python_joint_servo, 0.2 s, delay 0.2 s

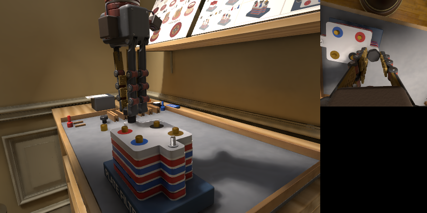R joints -10 14 45 105 0 16 166, 447 78 170, 0 0 -100, -40 91 0, 32. Torso joints 426. Camera 350 -313 252, 38 90 -23, 92 -39 -4
arm.servo_j([-0.182, 0.245, 0.782, 1.836, 0.007, 0.281, 2.900])
arm.gripper.move(0.032)
torso.move(0.426)

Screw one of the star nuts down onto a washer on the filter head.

arm.servo_j([-0.181, 0.246, 0.781, 1.834, 0.004, 0.282, 2.903])
arm.gripper.move(0.047)
